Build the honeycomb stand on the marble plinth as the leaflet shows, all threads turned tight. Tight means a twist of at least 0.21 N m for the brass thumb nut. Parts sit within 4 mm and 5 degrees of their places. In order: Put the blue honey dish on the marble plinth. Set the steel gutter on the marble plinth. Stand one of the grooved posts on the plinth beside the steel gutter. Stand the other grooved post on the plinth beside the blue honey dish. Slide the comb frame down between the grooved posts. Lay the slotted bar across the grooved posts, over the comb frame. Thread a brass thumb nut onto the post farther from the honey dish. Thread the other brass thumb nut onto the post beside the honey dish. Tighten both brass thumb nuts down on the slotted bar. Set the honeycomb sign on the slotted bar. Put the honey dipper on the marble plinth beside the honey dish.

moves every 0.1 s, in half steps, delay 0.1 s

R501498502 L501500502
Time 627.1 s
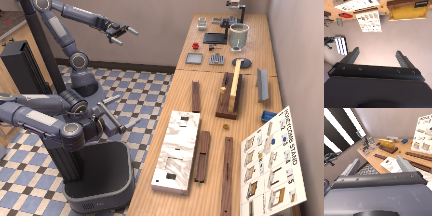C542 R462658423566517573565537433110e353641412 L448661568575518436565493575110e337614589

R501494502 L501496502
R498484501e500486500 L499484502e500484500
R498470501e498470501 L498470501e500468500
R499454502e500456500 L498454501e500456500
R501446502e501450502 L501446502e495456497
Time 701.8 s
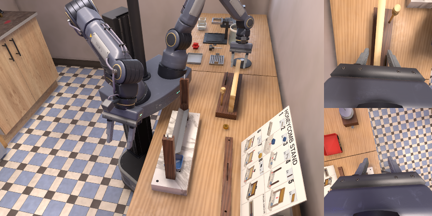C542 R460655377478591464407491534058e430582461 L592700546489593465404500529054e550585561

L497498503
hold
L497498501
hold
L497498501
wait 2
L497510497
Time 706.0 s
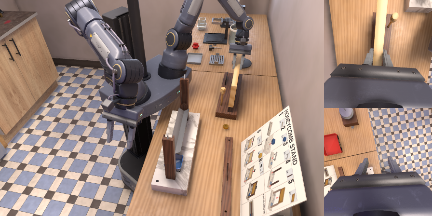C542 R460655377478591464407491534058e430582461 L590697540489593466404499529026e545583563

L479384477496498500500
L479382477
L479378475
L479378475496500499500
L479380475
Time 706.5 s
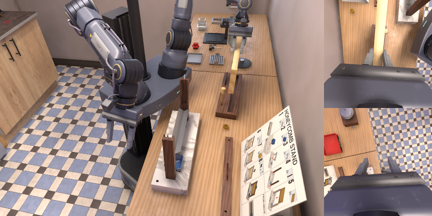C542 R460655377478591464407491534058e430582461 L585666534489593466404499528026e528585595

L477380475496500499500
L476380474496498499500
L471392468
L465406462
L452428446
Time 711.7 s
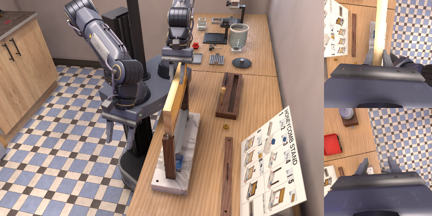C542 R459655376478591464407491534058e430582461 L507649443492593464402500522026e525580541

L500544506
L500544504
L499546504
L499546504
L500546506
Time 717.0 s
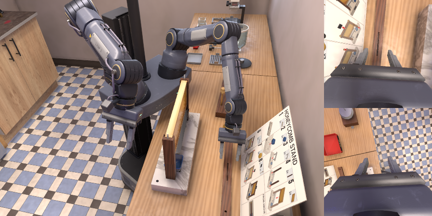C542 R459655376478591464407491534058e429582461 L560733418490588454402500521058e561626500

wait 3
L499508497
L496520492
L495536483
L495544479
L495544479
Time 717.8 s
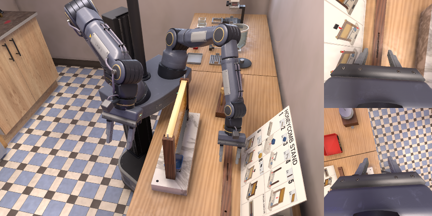C542 R459655376478591464407491534058e430582461 L560737416490588454402499521058e561630498

L495536483498502499500
L498526489
L498516493
L499506497
hold
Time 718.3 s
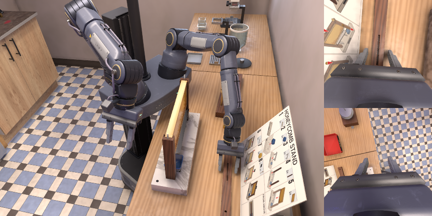C542 R459655376478591464407491534058e429582461 L559746411489588454402500522058e561639494

hold
L499500502500500500470
hold
L499498502
hold
hold
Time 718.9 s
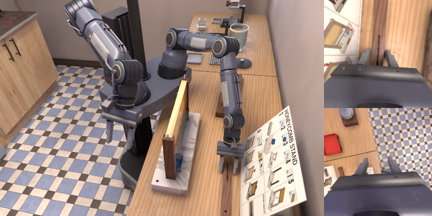C542 R459655376478591464407491534058e429582461 L559747411489588454402500522039e560640493

hold
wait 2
L501490503500500500490
L501478503
L499462502
L497448503
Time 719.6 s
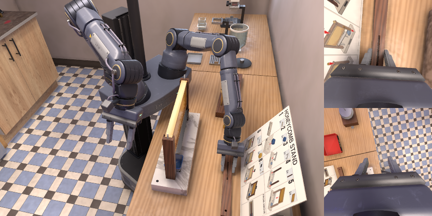C542 R459655376478591464407491534058e429582461 L559744411489588454402500522035e560638494

L493430508
L487416512
L482400515
L479396516
L477392517
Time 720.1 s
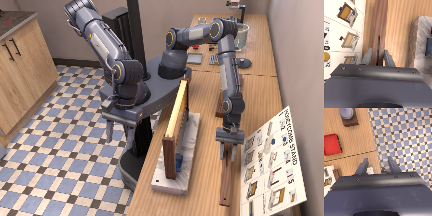C542 R459655376478591464407491534058e429582461 L556724413490588454402500522035e557624499

L474390518
L473390520
L474392518e464434540
L476388519e463438542
L473392520e469446544
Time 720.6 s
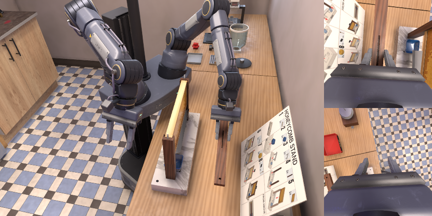C542 R459655376478591464407491534058e430582461 L550697417490588454402500522035e550605509

L476390519
L476390519
L473392520
L465402525
L451422533500500500500
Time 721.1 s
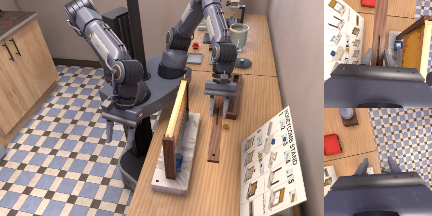C542 R459655376478591464407491534058e430582461 L543669421490588454402500522035e542592521

L437448543
L423470553
L415484558
L409494562
L411500563
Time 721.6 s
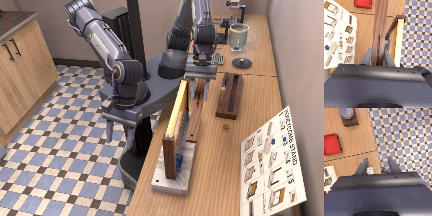C542 R459655376478591464407491534058e430582461 L525659433490588454402500522035e534584534

L422506556
L436512547
L457518531
L474520518
L488518508
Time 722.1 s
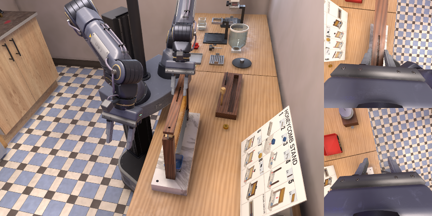C542 R459655376478591464407491534058e430582461 L508663444490588454402500522035e527580542

L496510505
L499504504
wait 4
L500498504
hold
hold
hold
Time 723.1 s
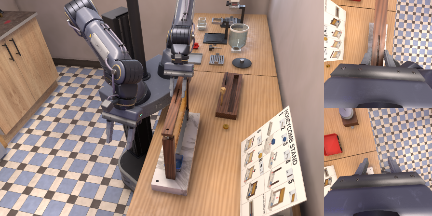C542 R459655376478591464407491534058e430582461 L507665445490588454402500522035e527580541

L499500502
L499504502
L499506502
L499510504
L499510504
L499512504
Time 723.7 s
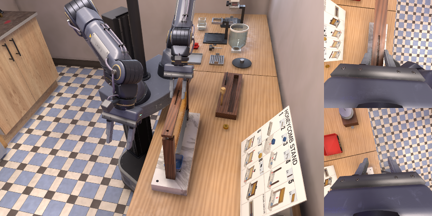C542 R459655376478591464407491534058e430582461 L507667445490588454402500522035e527580541

L500512504
L500514504
L501516503
L499518502
L499516502
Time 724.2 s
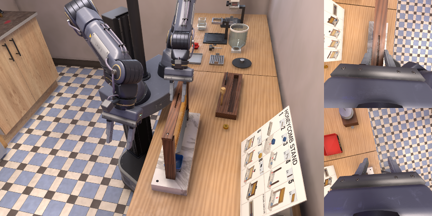C542 R459655376478591464407491534058e430582461 L507671444490588454402500522035e527580539

L499514504
L500510504
L500506504
hold
hold
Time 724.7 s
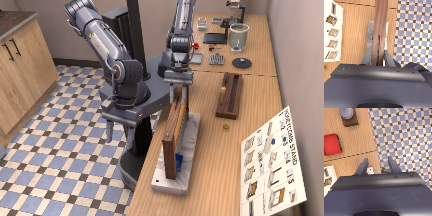C542 R459655376478591464407491534058e430582461 L507674444489588454402500522035e527581537

hold
L501500503500500500519
hold
hold
L499498504
L499496504
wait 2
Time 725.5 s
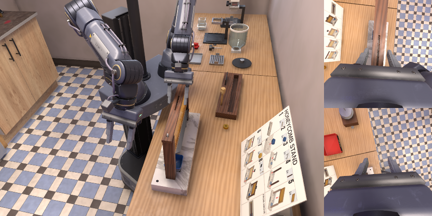C542 R459655376478591464407491534058e430582461 L507674445489588454402500522054e527581537

hold
L502492507
L502482511
L506470519
L511462523500498500500
L531464526504492501500
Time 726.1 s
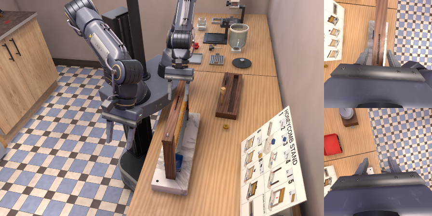C542 R459655376478591464407491534058e430582461 L508669447490588454402500521054e528580542

L554472526506486502500
L583484524508478503500
L598490523509472505500
L607496522511470506500
L611500522511470506500
